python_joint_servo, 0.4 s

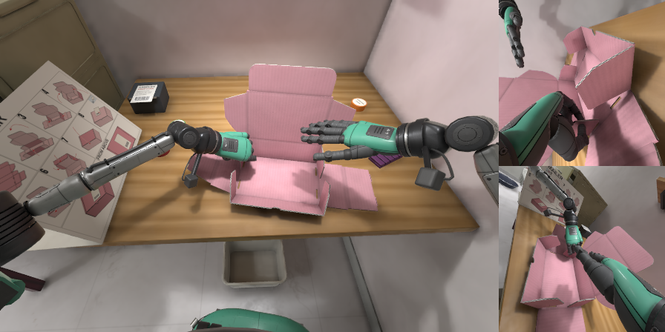R joints 21 40 -14 116 72 -70 -31, 464 -135 147, 14 20 -97, 45 86 24, 37, tips 71 95 75, 27 140 101, 4 154 102, -18 144 98, -40 123 86. L joints 43 44 -54 96 73 -41 -68, 546 101 39, 54 -4 -84, -1 100 -6, 0, tips 16 -37 106, 19 -50 108, 7 -45 62, -11 -43 56, -22 -42 51. Torso joints 278. Base. Head 8 45. Camera 117 12 528, 63 10 -77, 15 -99 -1
right.servo_j([0.375, 0.699, -0.247, 2.025, 1.263, -1.227, -0.546])
right.gripper.move(0.037)
right.move_thumb(0.071, 0.095, 0.075)
right.move_index(0.027, 0.140, 0.101)
right.move_middle(0.004, 0.154, 0.102)
right.move_ring(-0.018, 0.144, 0.098)
right.move_little(-0.040, 0.123, 0.086)
left.servo_j([0.749, 0.772, -0.941, 1.673, 1.277, -0.707, -1.183])
left.gripper.move(0.000)
left.move_thumb(0.016, -0.037, 0.106)
left.move_index(0.019, -0.050, 0.108)
left.move_middle(0.007, -0.045, 0.062)
left.move_ring(-0.011, -0.043, 0.056)
left.move_little(-0.022, -0.042, 0.051)
torso.move(0.278)
base.move(0.000, 0.000, 0.000)
head.move(0.148, 0.788)

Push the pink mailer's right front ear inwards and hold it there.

right.servo_j([0.377, 0.698, -0.249, 2.022, 1.263, -1.228, -0.546])
right.gripper.move(0.069)
right.move_thumb(0.107, 0.061, 0.065)
right.move_index(0.027, 0.143, 0.098)
right.move_ring(-0.018, 0.145, 0.098)
right.move_little(-0.039, 0.123, 0.085)
left.servo_j([0.750, 0.767, -0.944, 1.660, 1.279, -0.708, -1.191])
left.move_thumb(0.021, -0.059, 0.093)
left.move_index(0.025, -0.029, 0.088)
left.move_middle(0.007, -0.045, 0.063)
left.move_little(-0.021, -0.041, 0.051)
head.move(0.146, 0.787)
